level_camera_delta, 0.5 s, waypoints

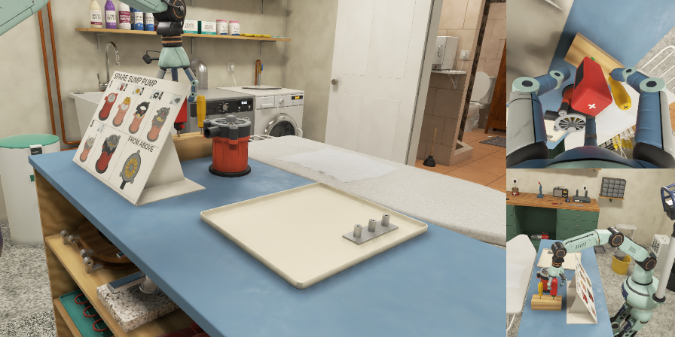R -226 164 1197, 6 100 5, 72 -8 68, 69, tips 0 -42 146, 36 22 146, -37 21 146. Base. Camera 358, 1 31 95, 100 -4 0

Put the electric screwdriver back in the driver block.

R486412475500500500499t500501500i501500500m501500500 B500500500
